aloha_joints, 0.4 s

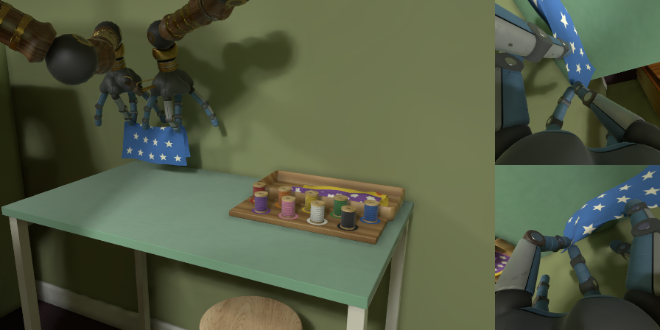R joints 19 83 -105 83 70 -69 53, 795 -8 964, 26 0 -97, 92 30 25, 0, tips 0 -31 177, 115 0 177, 1 -13 172, -115 0 177. L joints -53 58 80 95 -49 -88 -19, 777 175 962, 27 0 -96, -92 -30 -25, 0, tips 0 0 179, 116 0 177, 1 -18 180, -115 0 177. Torso joints 438. Base. Camera -409 -848 1232, 86 43 -27, 45 -89 0
[-0.917, 1.009, 1.404, 1.654, -0.849, -1.537, -0.324, 0.00, 0.000, 0.000, 0.179, 0.116, 0.000, 0.177, 0.001, -0.018, 0.180, -0.115, 0.000, 0.177, 0.338, 1.454, -1.828, 1.451, 1.217, -1.202, 0.922, 0.00, 0.000, -0.031, 0.177, 0.115, 0.000, 0.177, 0.001, -0.013, 0.172, -0.115, 0.000, 0.177, 0.438, 0.000, 0.000, 0.000]

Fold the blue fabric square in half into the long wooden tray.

[-0.995, 1.014, 1.394, 1.684, -0.856, -1.525, -0.249, 0.00, 0.000, -0.012, 0.173, 0.116, 0.000, 0.177, 0.000, 0.003, 0.168, -0.116, 0.000, 0.177, 0.434, 1.478, -1.830, 1.547, 1.183, -1.196, 0.911, 0.00, 0.000, -0.025, 0.174, 0.116, 0.000, 0.177, 0.000, -0.017, 0.169, -0.116, 0.000, 0.177, 0.439, 0.000, 0.000, 0.000]
